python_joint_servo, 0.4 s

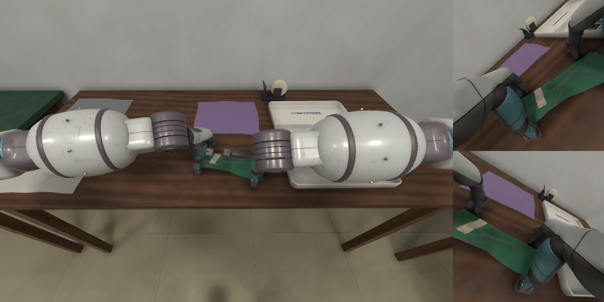R joints 111 46 -99 134 38 -93 106, 592 -108 821, 0 1 -100, 96 -28 -1, 100, tips 22 -3 153, 30 118 155, 6 118 155. L joints 102 50 -87 127 39 -71 66, 642 84 819, 1 1 -100, -96 29 0, 97, tips 22 0 153, 30 -117 154, 6 -117 154. Torso joints 374. Base. Head 0 49. Camera 233 0 1321, 66 0 -75, 0 -100 0
right.servo_j([1.936, 0.811, -1.722, 2.332, 0.662, -1.628, 1.855])
right.gripper.move(0.100)
right.move_thumb(0.022, -0.003, 0.153)
right.move_index(0.030, 0.118, 0.155)
right.move_middle(0.006, 0.118, 0.155)
left.servo_j([1.786, 0.875, -1.515, 2.210, 0.688, -1.241, 1.151])
left.gripper.move(0.097)
left.move_thumb(0.022, 0.000, 0.153)
left.move_index(0.030, -0.117, 0.154)
left.move_middle(0.006, -0.117, 0.154)
torso.move(0.374)
base.move(0.000, 0.000, 0.000)
head.move(0.003, 0.849)

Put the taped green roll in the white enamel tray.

right.servo_j([1.936, 0.811, -1.722, 2.331, 0.663, -1.626, 1.854])
right.gripper.move(0.089)
right.move_thumb(0.022, 0.003, 0.153)
right.move_index(0.030, 0.113, 0.155)
right.move_middle(0.006, 0.114, 0.155)
left.servo_j([1.786, 0.874, -1.516, 2.207, 0.694, -1.240, 1.149])
left.gripper.move(0.083)
left.move_thumb(0.022, -0.012, 0.154)
left.move_index(0.030, -0.107, 0.155)
left.move_middle(0.006, -0.112, 0.155)
head.move(0.004, 0.848)
